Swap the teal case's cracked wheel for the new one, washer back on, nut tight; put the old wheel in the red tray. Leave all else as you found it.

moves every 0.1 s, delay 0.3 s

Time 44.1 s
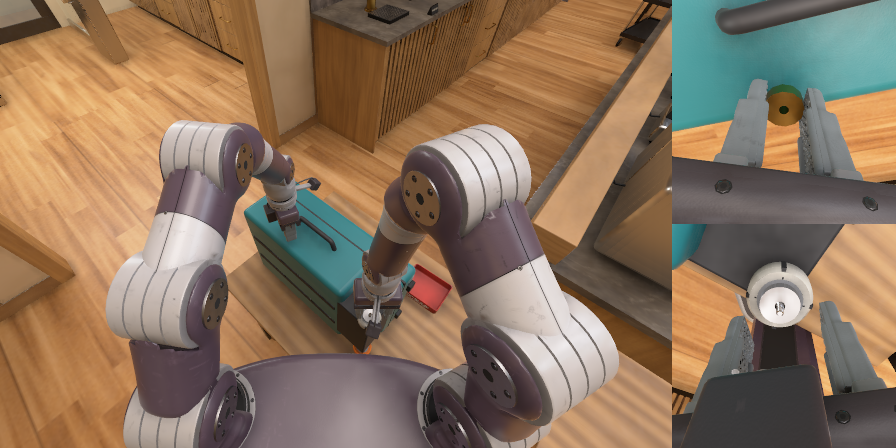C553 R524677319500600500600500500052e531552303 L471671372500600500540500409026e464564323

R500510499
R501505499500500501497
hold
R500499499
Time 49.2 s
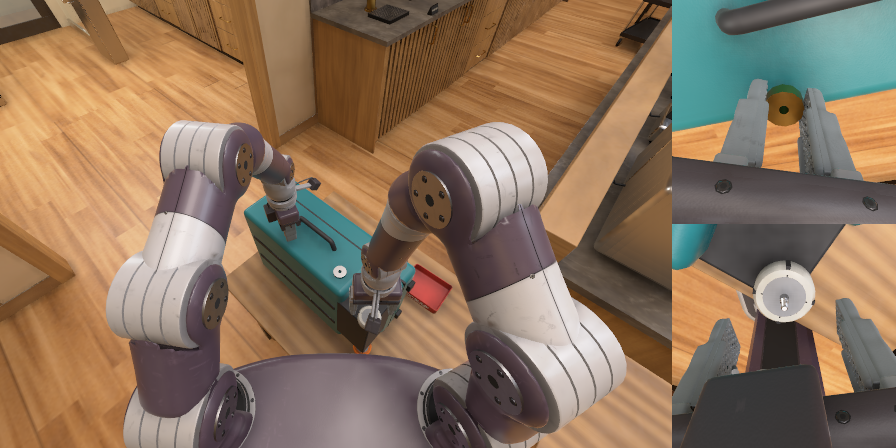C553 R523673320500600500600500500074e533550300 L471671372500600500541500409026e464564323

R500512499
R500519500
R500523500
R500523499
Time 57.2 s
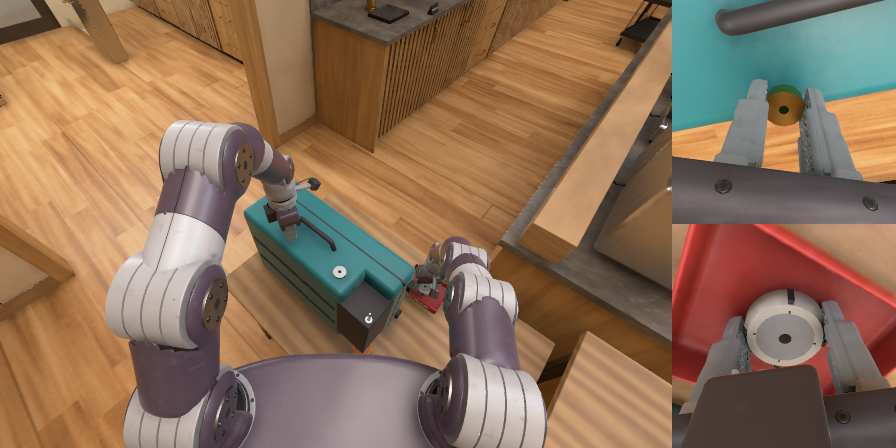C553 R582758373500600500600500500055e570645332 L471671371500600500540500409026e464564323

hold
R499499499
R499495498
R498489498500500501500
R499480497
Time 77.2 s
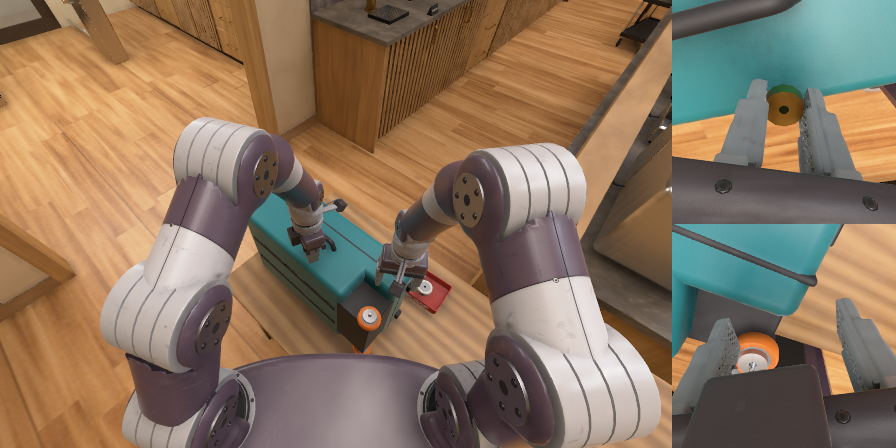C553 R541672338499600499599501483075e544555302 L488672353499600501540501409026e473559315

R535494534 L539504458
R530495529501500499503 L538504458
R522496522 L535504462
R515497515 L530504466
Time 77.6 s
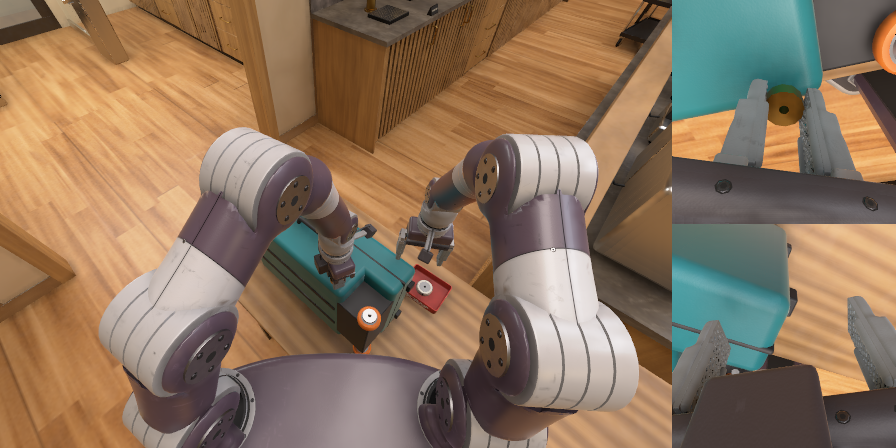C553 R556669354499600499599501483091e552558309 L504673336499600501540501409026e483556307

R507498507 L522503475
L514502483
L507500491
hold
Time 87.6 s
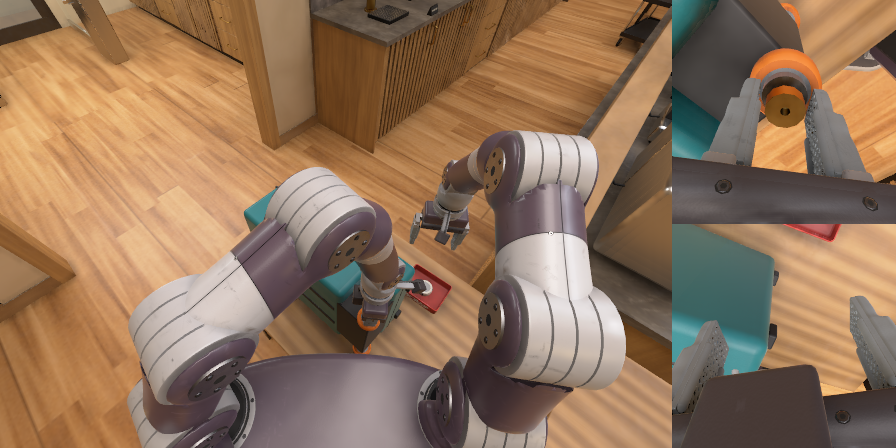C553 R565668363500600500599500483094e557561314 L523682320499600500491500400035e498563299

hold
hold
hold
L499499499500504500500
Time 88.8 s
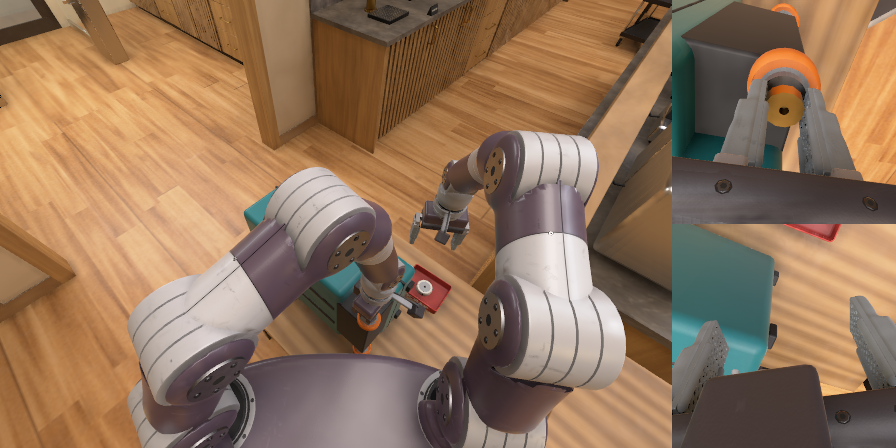C553 R565668363500600500599500483094e557561314 L523682320500600500428500430026e498563299

L499499499499555500500
L499499499500555500500
L499499499500556500500
L499499499500556500500
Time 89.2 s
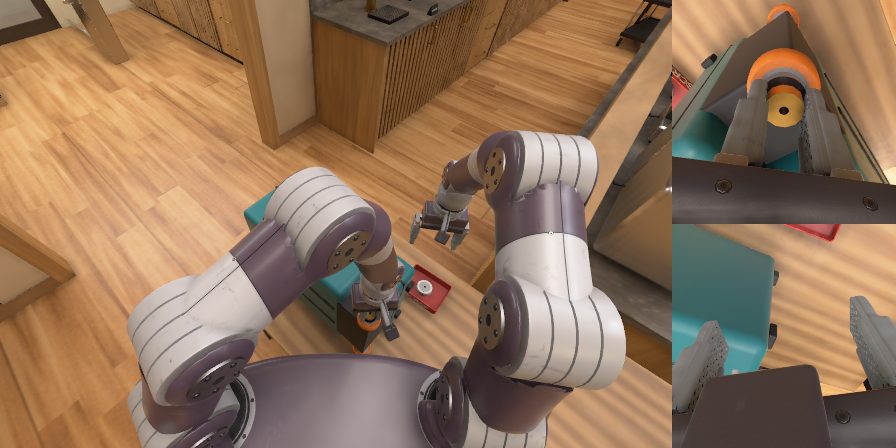C553 R565668363500600500599500483094e557561314 L523682320500600500400500504026e498563299

L499499499500555500500
L499499499499556500500
L499499499499556500500
L499499499499556500500
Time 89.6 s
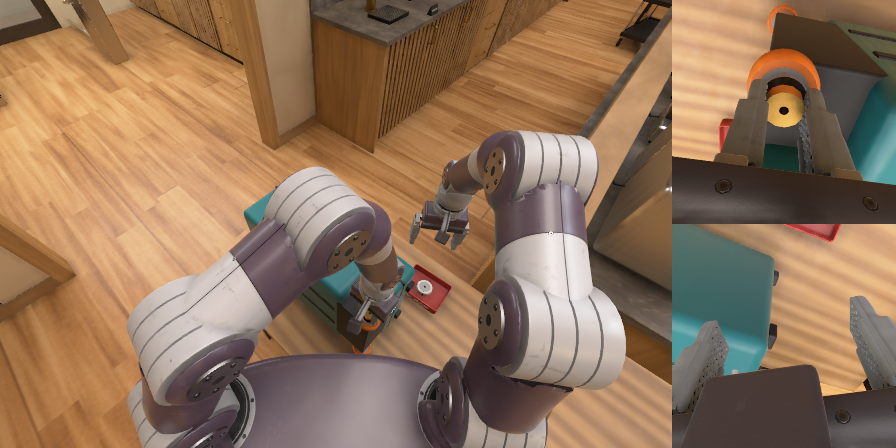C553 R565668363500600500599500483094e557561314 L523682320500600500433500574026e498563299

L499499499499555499500
L499499499499555500500
L499500499500555500500
L499500499500556500500
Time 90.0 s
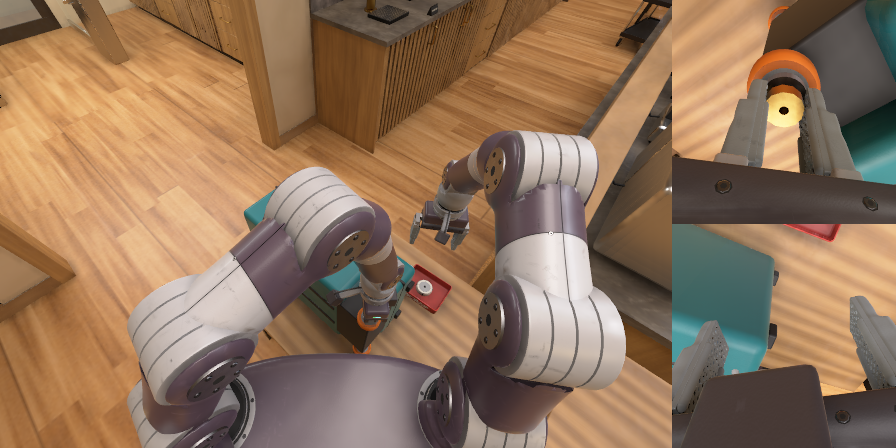C553 R565668363500600500599500483094e557561314 L523682320500600500508500600026e498563299

L499499499500556500500
L499499499499556500500
L499499499499556500500
L499500499500556500500
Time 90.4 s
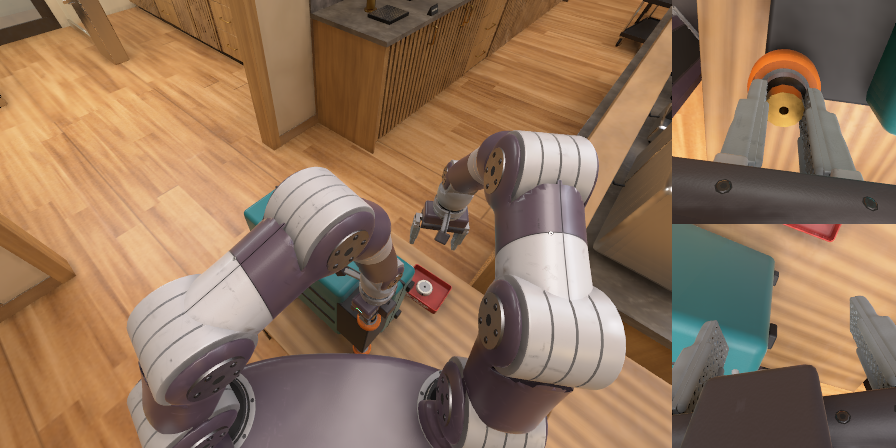C553 R565668363500600500599500483094e557561314 L523682320500600500577500564026e498563299

L499500499500555500500
L499500499500552500500
L499500499500533500500
L499499499500513500500
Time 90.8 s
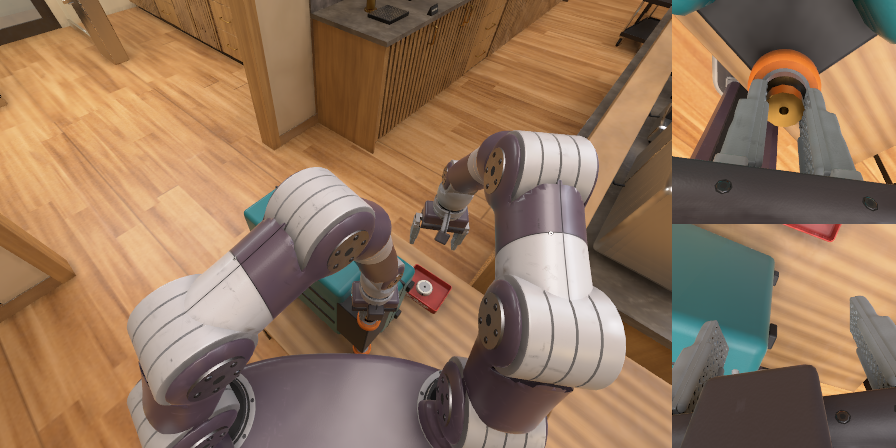C553 R565668363500600500599500483094e557561314 L523682320500600500599500488026e498563299

hold
hold
L499499499500500500510
L499499499500500500509
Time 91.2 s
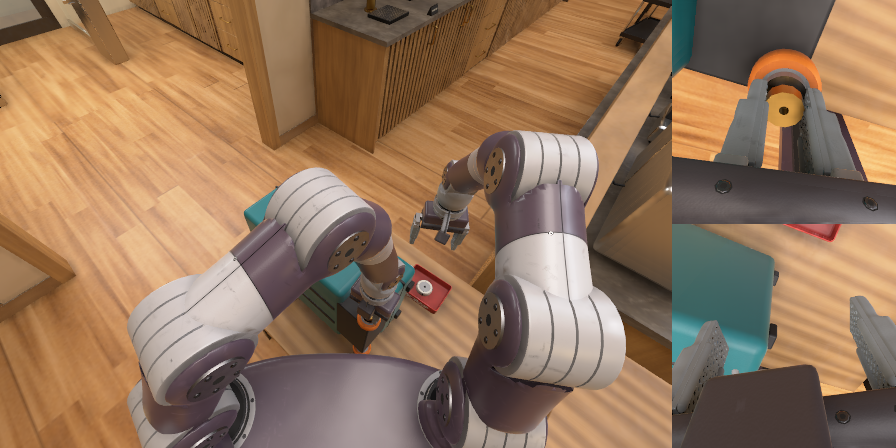C553 R565668363500600500599500483094e557561314 L523682320500600500582500443026e498563299

hold
hold
L499500499500496500500
L499500499500478500500
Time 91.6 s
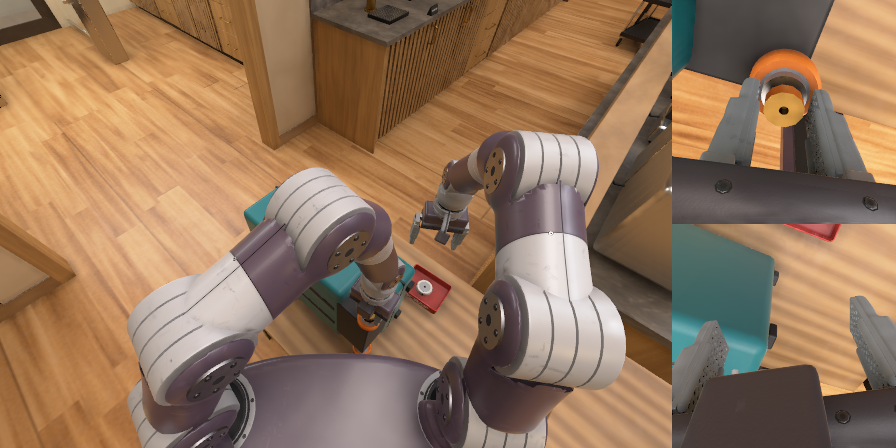C553 R565668363500600500599500483094e557561314 L523682320499600500582500442036e498563299

L499499499500457500500
L499499499500446500500
L499499499500444500500
L499499499501445500500
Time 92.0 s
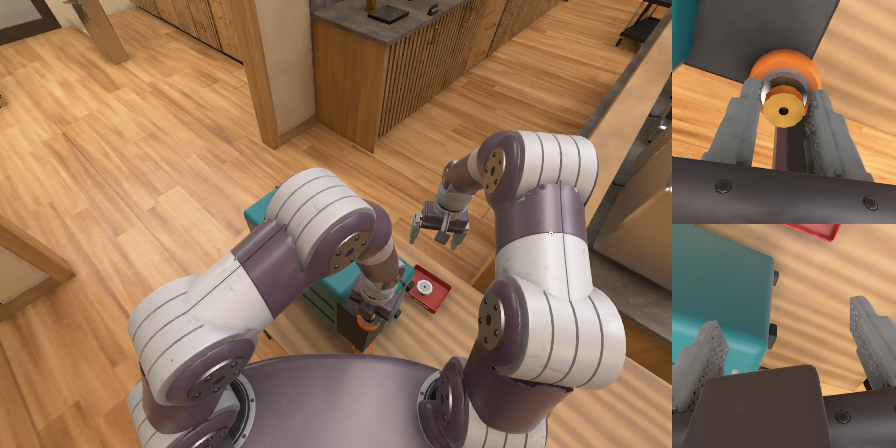C553 R565668363500600500599500483094e557561314 L523682320499600500588500453035e498563299

L499499499501445500500
L499500499500444500500
L499500499500444500500
L499499499500445500500
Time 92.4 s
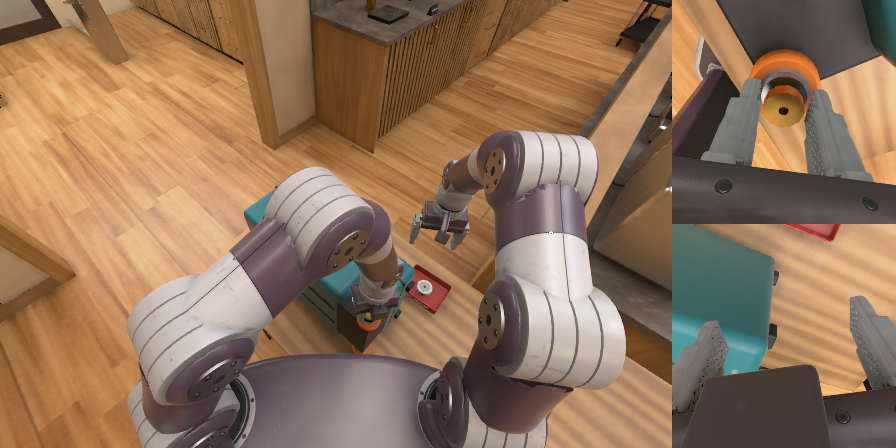C553 R565668363500600500599500483094e557561314 L523682320500600500596500529035e498563299

L499499499500445500500
L499499499500444500500
L499499499500444501500
L499499499500445501500
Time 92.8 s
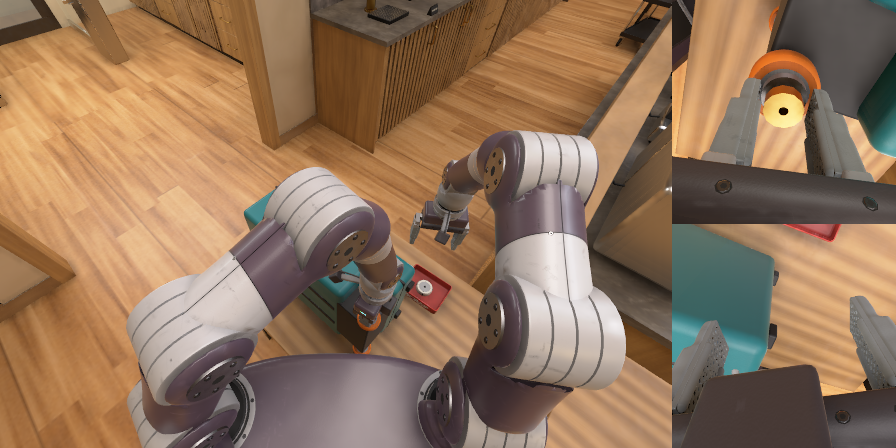C553 R565668363500600500599500483094e557561314 L523682320501600500545500589035e498563299

L499499499501445500500
L499499499501444500500
Re500501500 L499499499500444500500e503499502
L499500499500444500500
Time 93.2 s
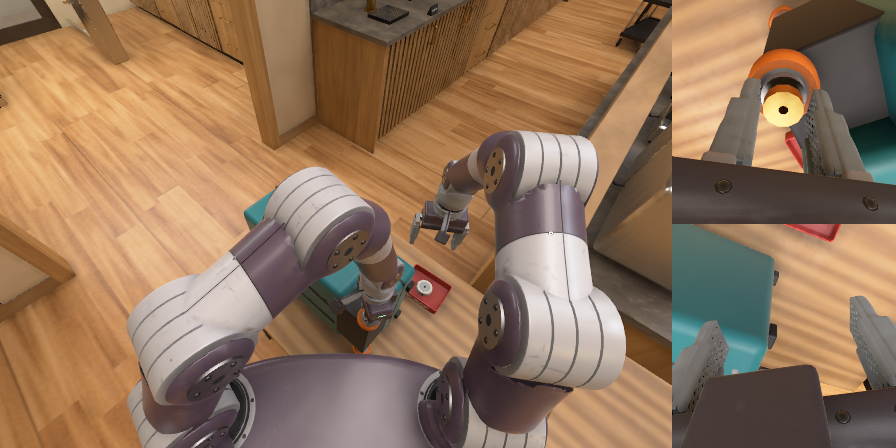C553 R565668363500600500599500483094e557561314 L523682320500600500467500594035e498563299

L499500499500444500500
L499500499500445500500
L499499499501445500500
L499499499501444500500
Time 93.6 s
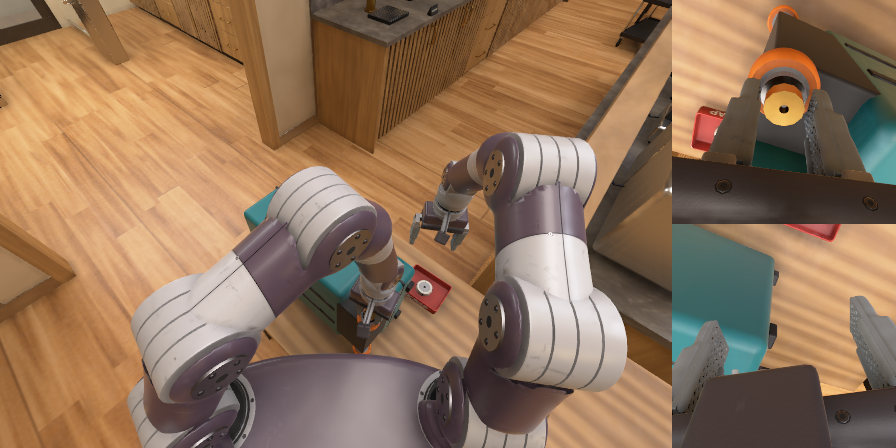C553 R565668363500600500599500483094e557562314 L523682320500600500409500541035e499563300

L499499498500444500500
L499499499500445500500
L499499499501445500500
L499499499501444500500
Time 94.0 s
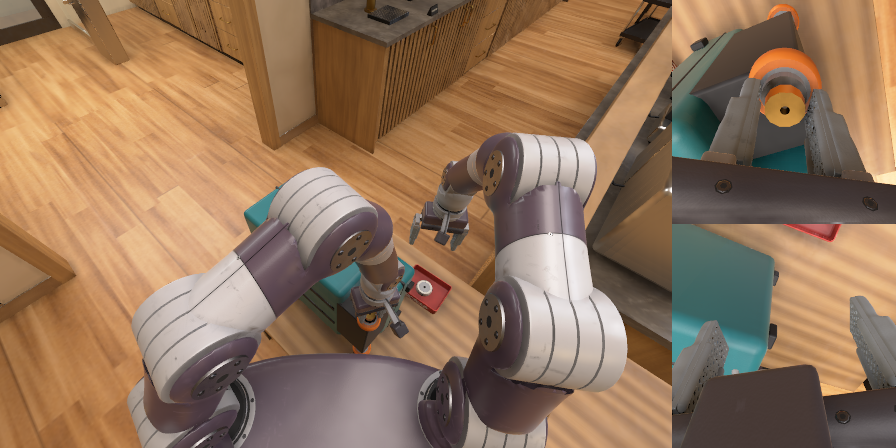C553 R565668363500600500599500483094e557562314 L523683320500600501407500463035e499563299

L499499499500448500500
L499499499500467500500
L499499499501487500500
hold
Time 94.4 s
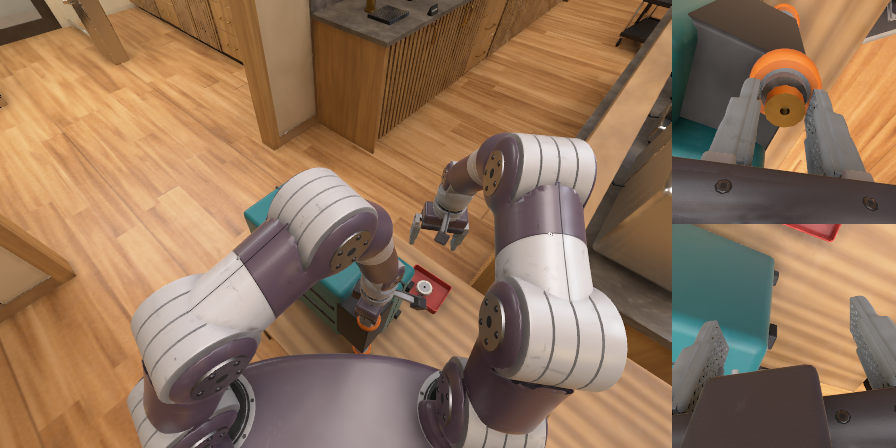C553 R565668363500600500599500483094e557562314 L523682320499600500462500407035e499563299

L499500499500500500465
hold
hold
hold
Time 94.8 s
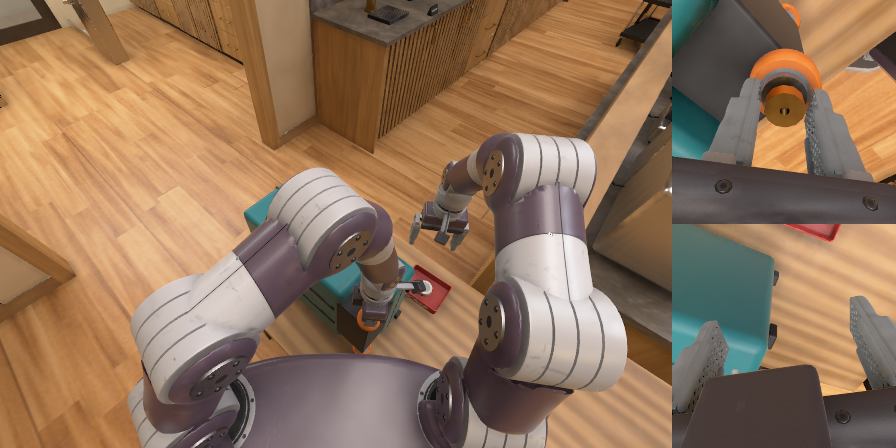C553 R565668363500600500599500483094e557562314 L523682320499600500492500400035e499563299

L499499499500504500500
L499499499500523499500
L499499499500543499500
L499499499500553500500
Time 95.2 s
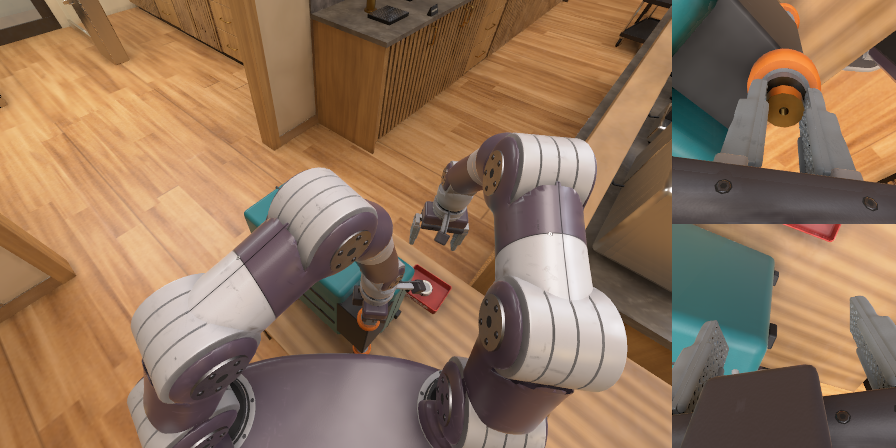C553 R565668363500600500599500483094e557562314 L523682320499600500492500400026e499563300

L499499499500556500500
L499499499499556500500
L499499500499556500500
L499499500499555500500
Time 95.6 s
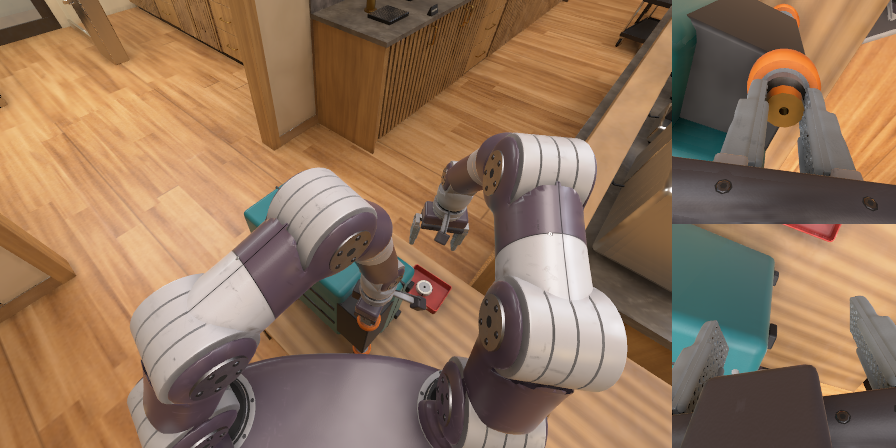C553 R565668363500600500599500483094e557562314 L523682320500600500444500417026e499563299

L499499500500555500500
L499499500500556500500
L499499500500556500500
L499499500500556500500
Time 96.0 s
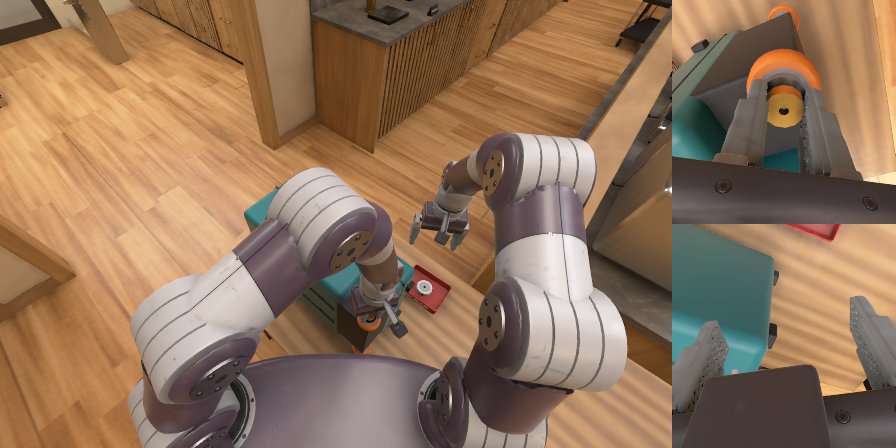C553 R565668363500600500599500483094e557562315 L523683320500600500401500483026e499563300

L499499499499555500500
L499499499499555500500
L499499499500556500500
R499499499 L500499499500556499500
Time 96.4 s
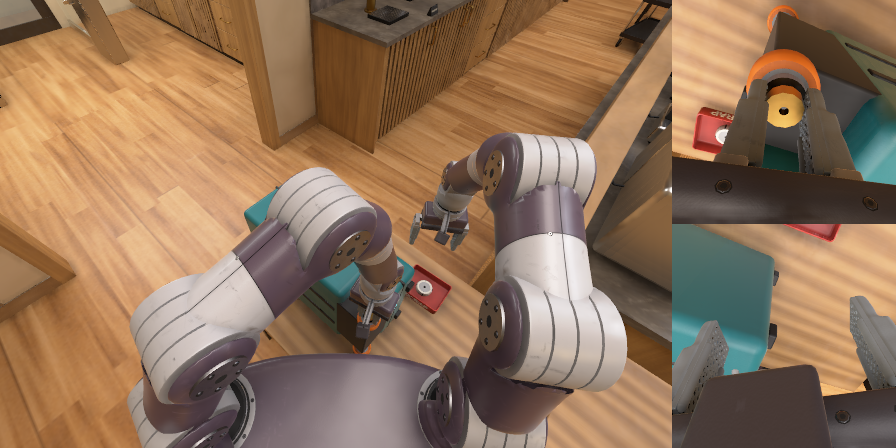C553 R565668363500600500599500483094e557562315 L523683320500600501420500560026e499563300

L500499499499556499500
L500499499499555500500
L499499499500555500500
L499499499500556500500
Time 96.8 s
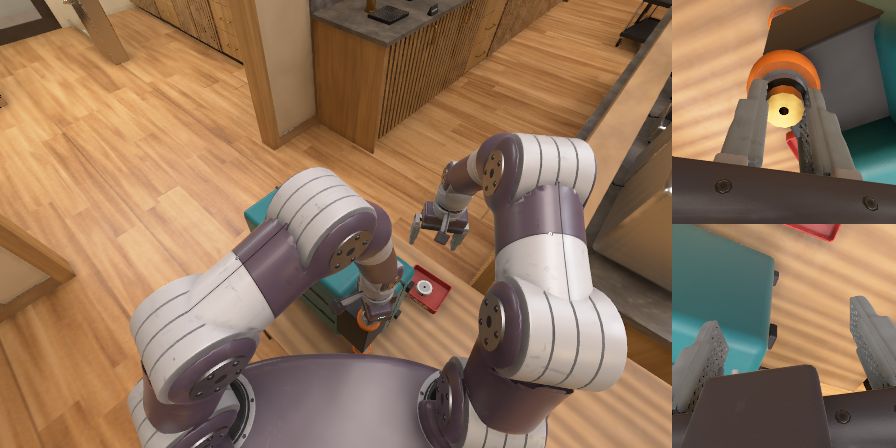C553 R565668363500600500599500483094e557562314 L523683320500600500487500599026e499563299

L499499499499556500500
L499499499499556500500
L499499499499555500500
L499499499500555500500
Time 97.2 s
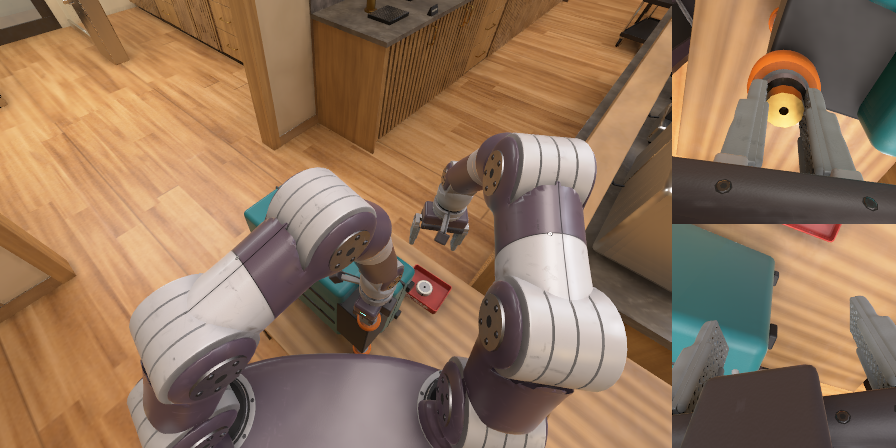C553 R565668363500600500599500483094e557562314 L523683320500600500563500578026e499563299

L499499499500556500500
L499499499499556500500
L499499499499552500500
L499499499500533500500
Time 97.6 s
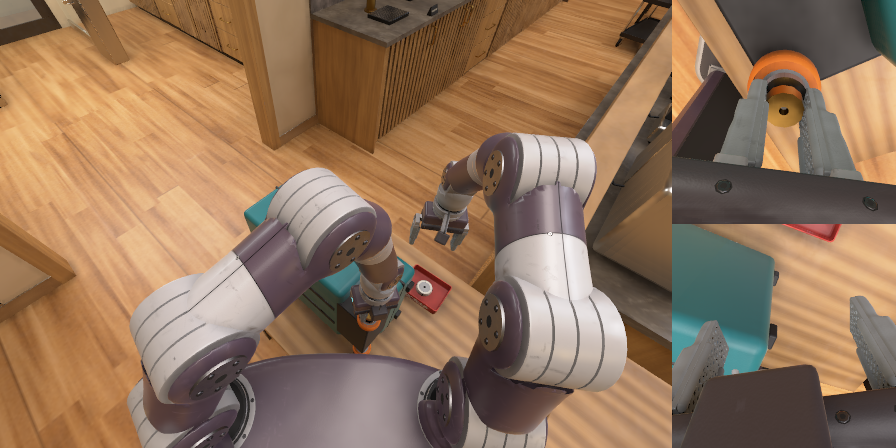C553 R565668363500600500599500483094e557562314 L523683320500600500600500509026e499563300

L499499499500513500500
hold
hold
L499499499500500500510
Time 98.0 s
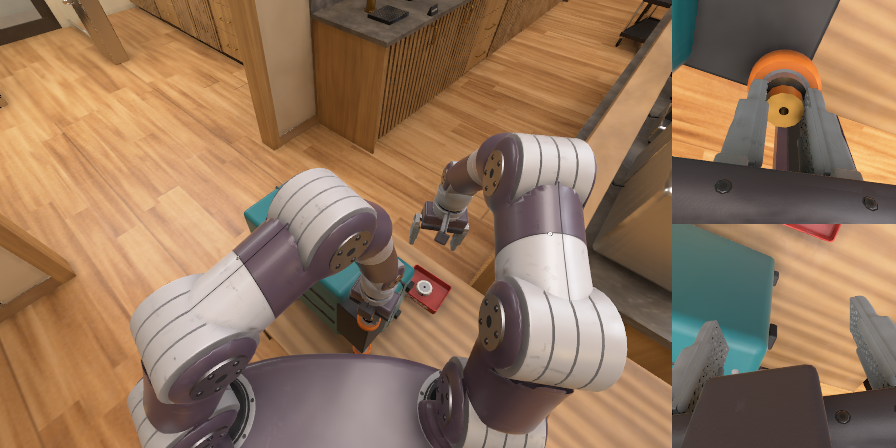C553 R565668363500600500599500483094e557562314 L523683320499600500583500444026e499563299

L499499499500500500509
hold
hold
L499500499500496499500
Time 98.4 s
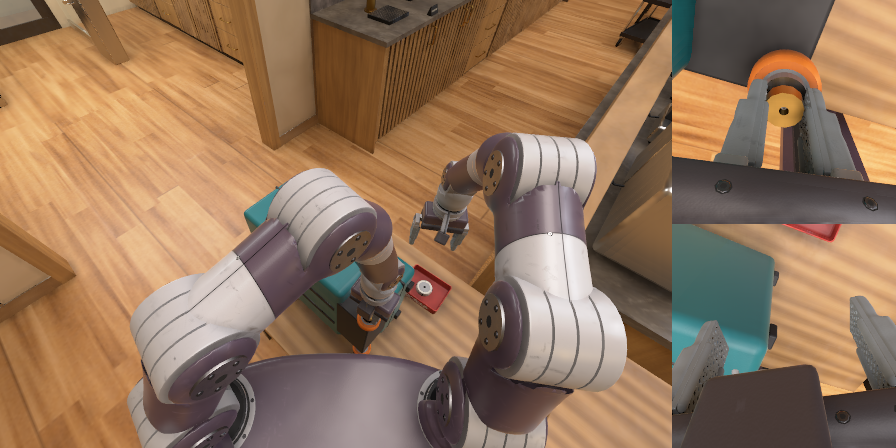C553 R565668363500600500599500483094e557562314 L523683320499600500582500442026e499564300

L499500499500478500500
L499499499500458500500
L499499499501448500500
L499499499501446500500
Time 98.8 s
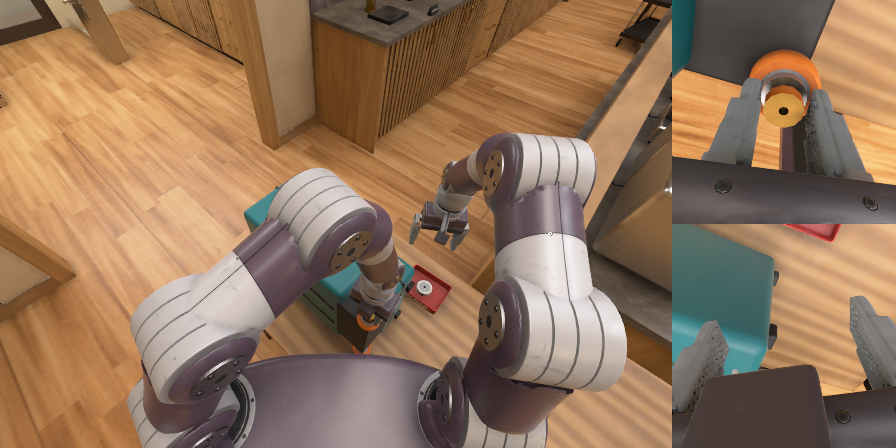C553 R565668363500600500599500483094e557562314 L523683320500600500583500444035e499564300

L499499498500446500500
L499499499500446500500
L499500499500446500500
L499500499500446500500
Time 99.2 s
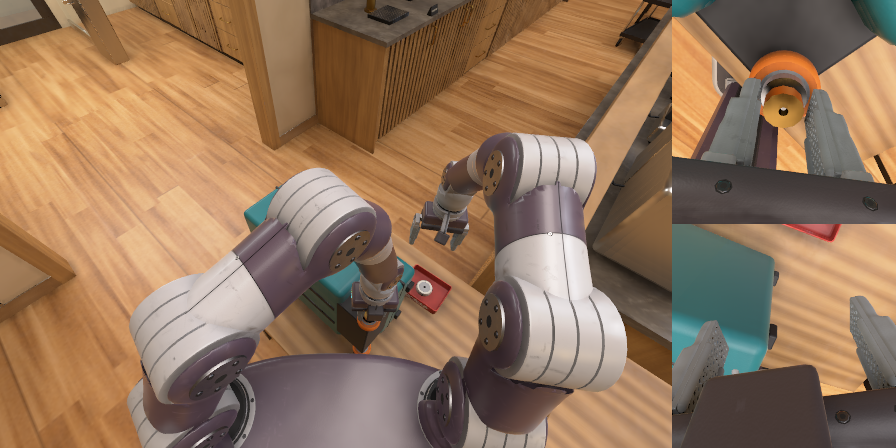C553 R565668363500600500599500483094e557562314 L523683320500600500600500508035e499563300

L499499499500446501500
L499499499500446501500
L499499499500446500500
L499499499501446500500
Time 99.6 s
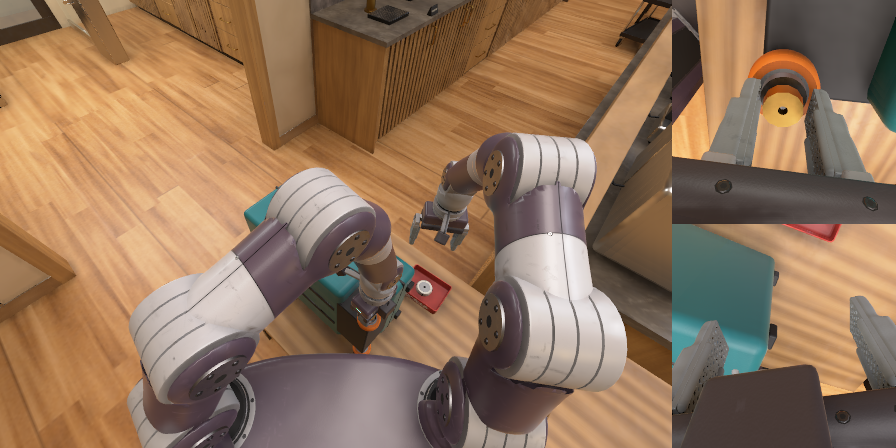C553 R565668363500600500599500483094e557562314 L523683320501600500565500576035e498563300

L499499499501446500500
L499499499500445500500
L498499499500445500500
L499500499500446500500
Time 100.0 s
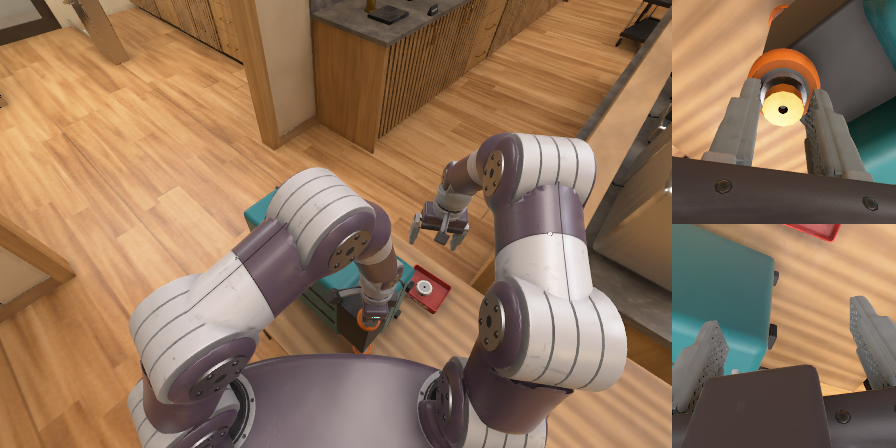C553 R565668363500600500599500483094e557562314 L523683320500600500492500600035e499563299

L499500498500446500500
L499499499500446500500
L499499499500446500500
L499499499501446500500
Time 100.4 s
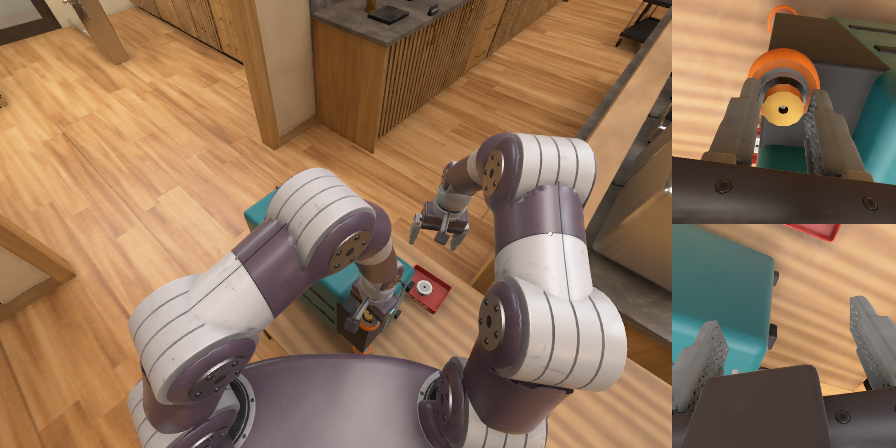C553 R565668363500600500599500483094e557562314 L523683320500600500424500565035e499563299

L499499499501446500500
L499499499500446500500
L499499499500446500500
L499499499501449500500
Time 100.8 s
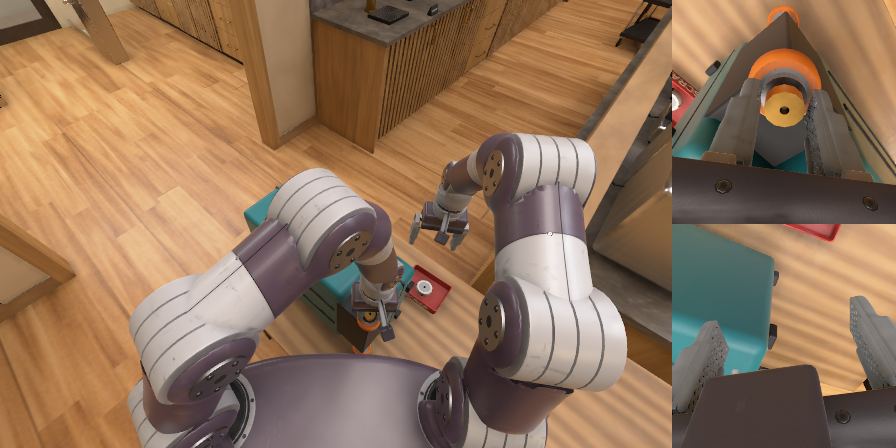C553 R565668363500600500599500483094e557562314 L523683320500600500400500492035e499563299

L499499499501467500500
hold
hold
L499499499500500500465
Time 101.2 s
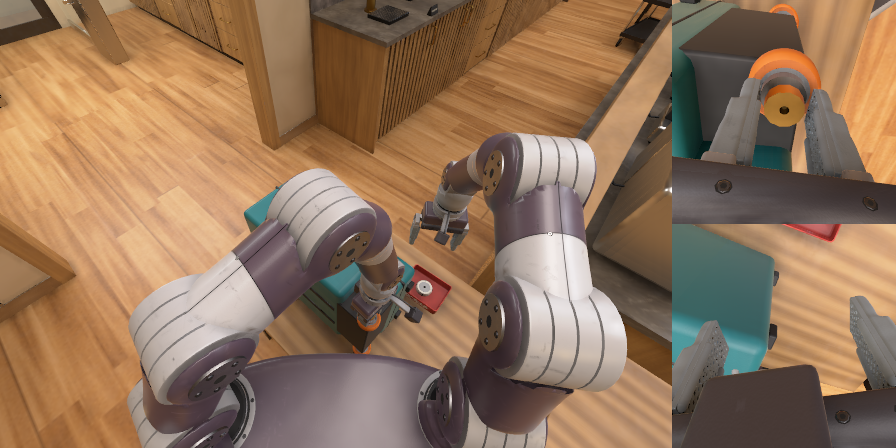C553 R565668363500600500599500483094e557562314 L523683320499600500434500425035e499563299

hold
hold
hold
L499500499500504499500
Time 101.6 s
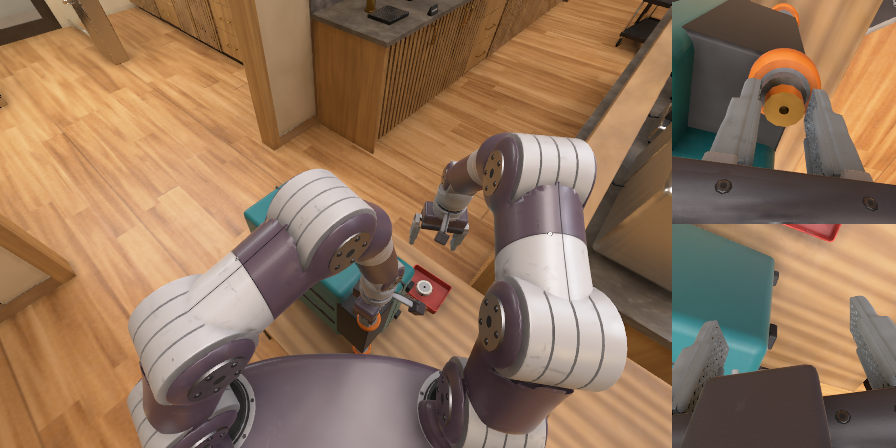C553 R565668363500600500599500483094e557562314 L523683320499600500443500418027e499563299

L499500499500522499500
L499500499500542500500
L499500499500552500500
L499500499500554500500
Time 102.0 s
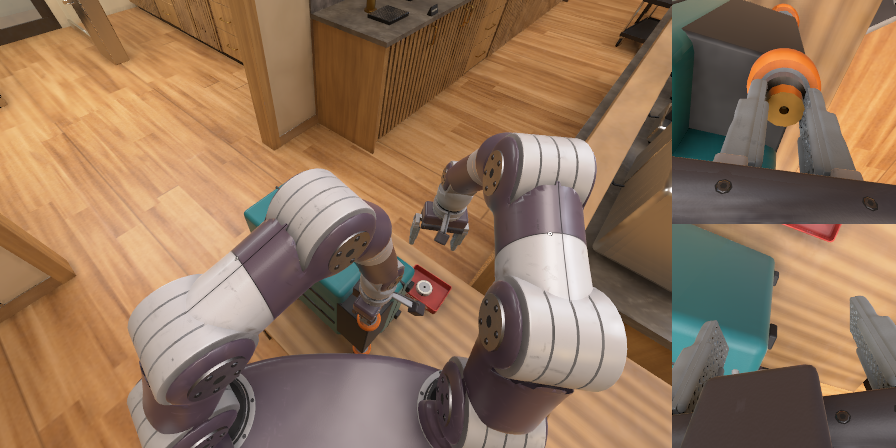C553 R565668363500600500599500483094e557562314 L523683320500600500439500421026e499563299

L499500499500554500500
L499500499499554500500
L499500499499554500500
L499500499499555500500
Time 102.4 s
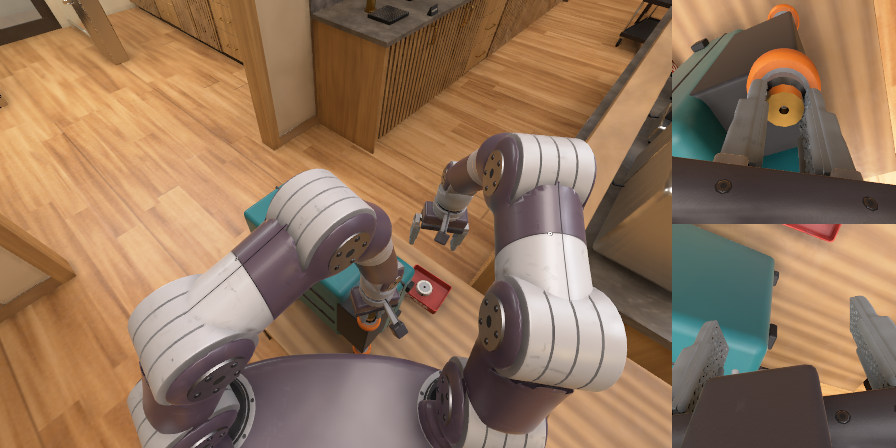C553 R565668363500600500599500483094e557562314 L523683320500600501401500483026e499563299

L499500499500555500500
L499500499500554500500
L499500499500554500500
L499500499499554500500
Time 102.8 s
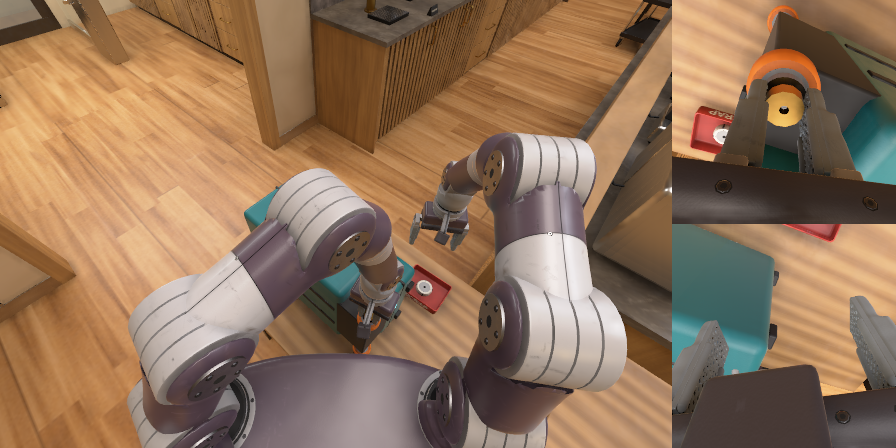C553 R565668363500600500599500483094e557562314 L523683320500600500419500558026e499563299

L499500499499554500500
L499500499499554500500
L499500499499554499500
L499500499499554499500
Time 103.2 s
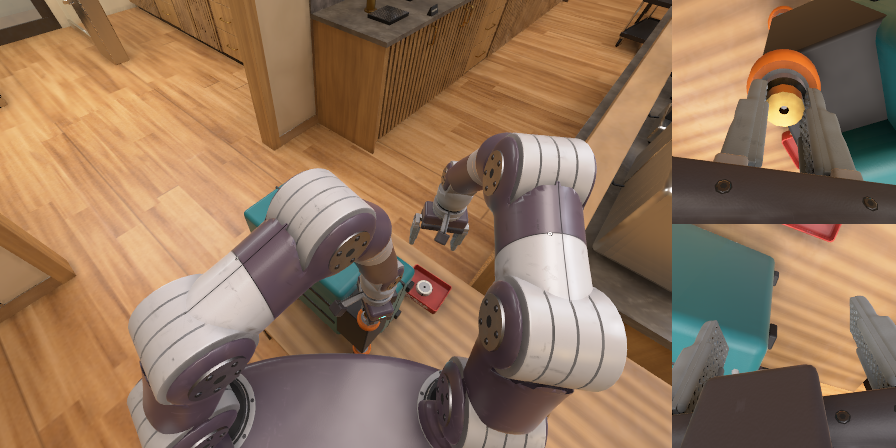C553 R565668363500600500599500483094e557562314 L523683320500600500483500599026e499563299

L499500499500554500500
L499500499500555500500
L499500499500555500500
L499500499500554500500
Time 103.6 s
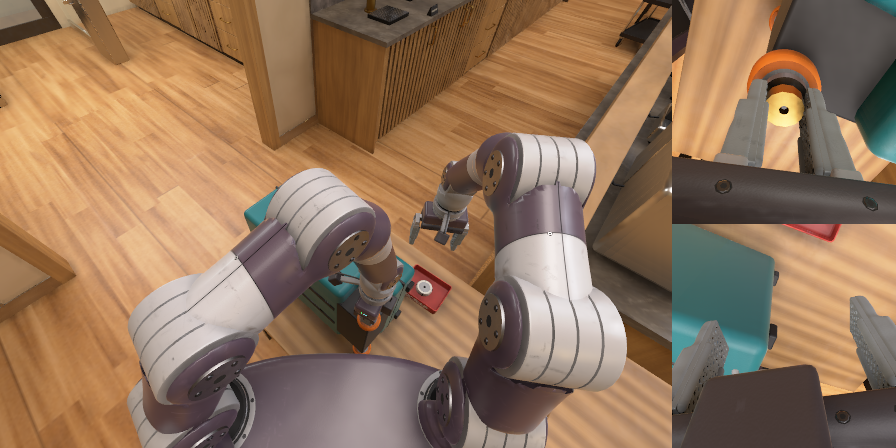C553 R565668363500600500599500483094e557562315 L523683320500600500558500582026e498564300

L499500499500554500500
L499500499500554500500
L499500499499554500500
L499500499499551500500
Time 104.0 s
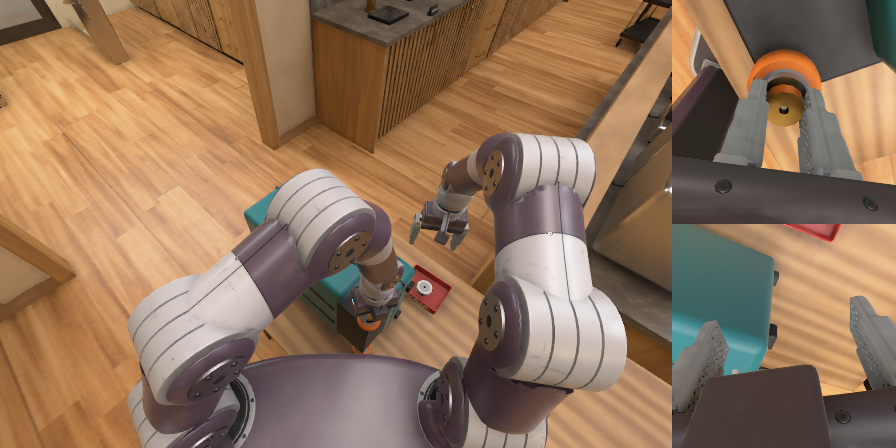C553 R565668363500600500599500483094e557562314 L523683320500600500599500517026e499564299

L499500499500533500500
hold
hold
L499500499500500500500
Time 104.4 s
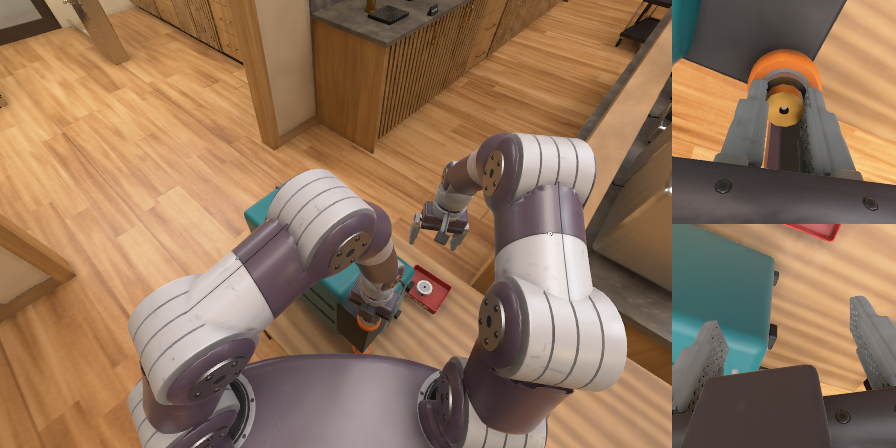C553 R565668363500600500599500483094e557562314 L523683320499600500584500446026e499564299

hold
hold
L499500499500500500510
L499500499500500500509
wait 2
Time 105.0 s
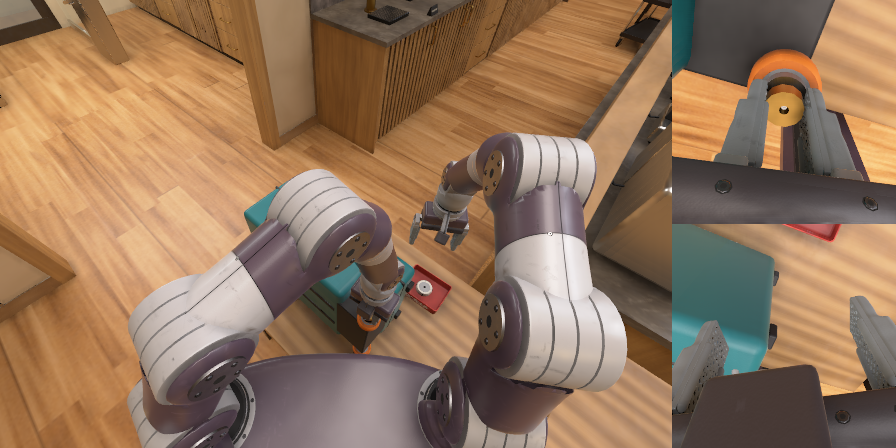C553 R565668363500600500599500483094e557562314 L523683320499600500582500442026e499564299

L499499499500496500500
L499499499500478500500
L499499499500458500500
L499499499501448500500
L499499499501446500500
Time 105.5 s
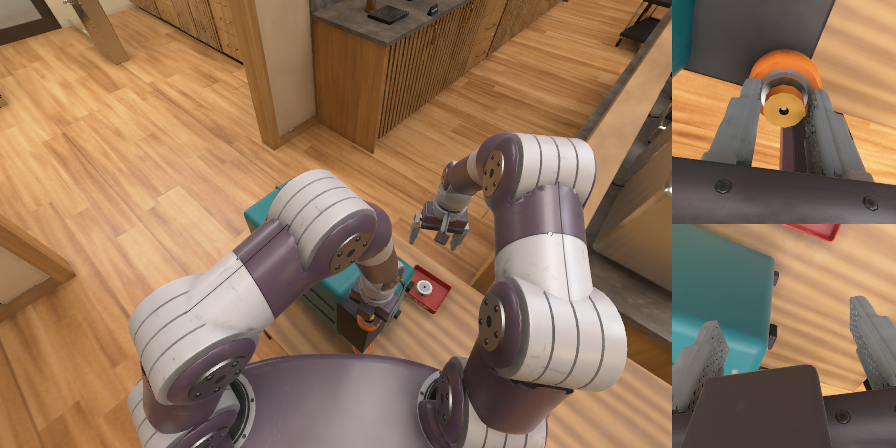C553 R565668363500600500599500483094e557562314 L523683319499600500583500444035e499564299

L499499499501446500500
L499499499500446500500
L499499499500446500500
L499499499500445500500
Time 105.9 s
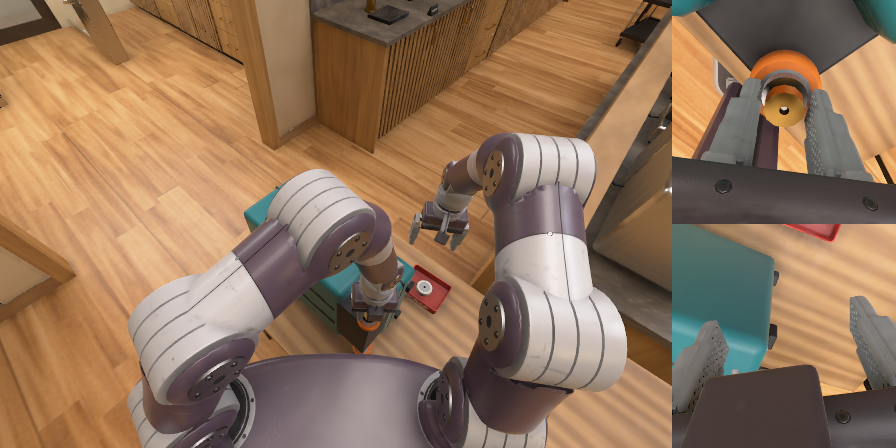C553 R565668363500600500599500483094e557562314 L523683319500600500600500508035e499564299

L499499499500446500500
L499500499500446500500
L499500499501446500500
L499499499501446501500
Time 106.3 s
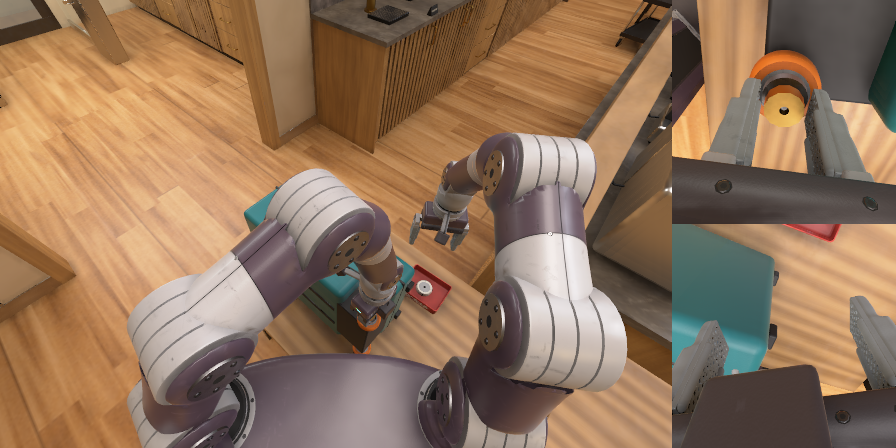C553 R565668363500600500599500483094e557562314 L523683320500600500565500576035e498564299

L500499499500446500500
L500499499500446500500
L499499499500445500500
L499499499500445500500
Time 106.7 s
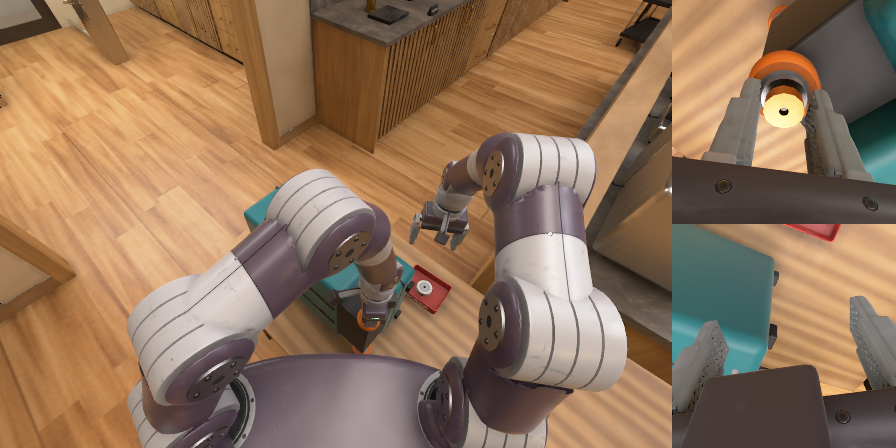C553 R565668363500600500599500483094e557562314 L523683320500600500492500600035e498564299

L498500499500446500500
L499500499500446500500
L499499499501446500500
L499499499501446500500
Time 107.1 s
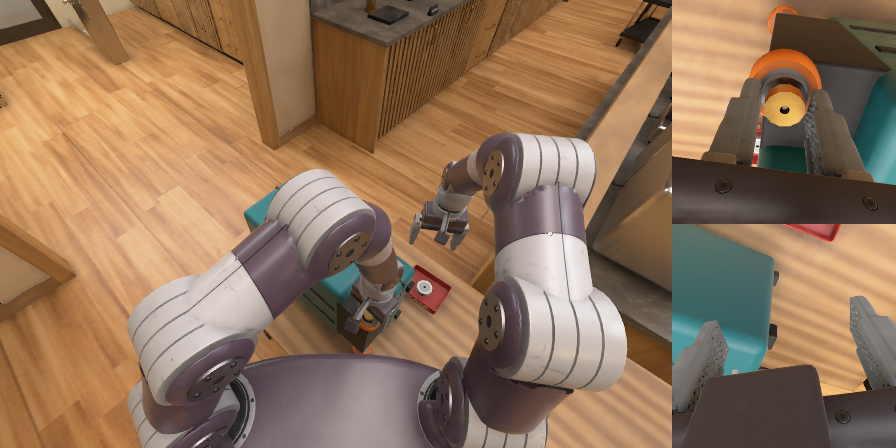C553 R565668363500600500599500483094e557562314 L523683320500600500424500565035e498564299

L499499499500446500500
L499499499500446500500
L499499499500446500500
L499499499501449500500
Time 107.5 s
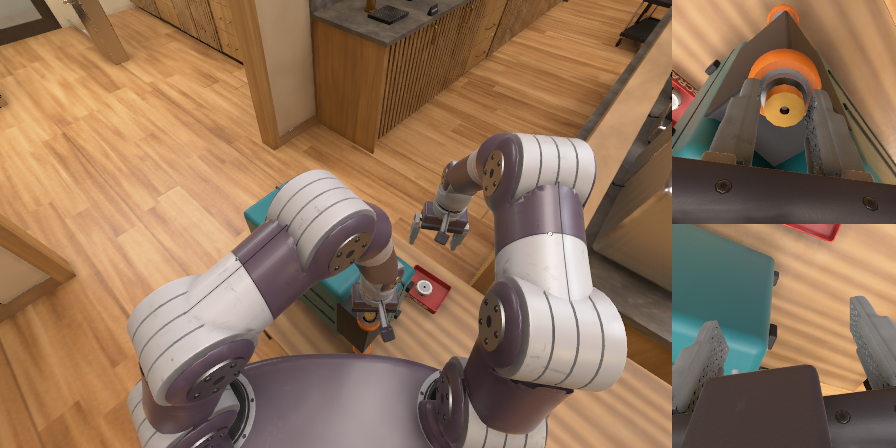C553 R565668363500600500599500483094e557562314 L523683320500600501400500492035e499564299

L499499499501467500500
hold
hold
L499500499500500500465
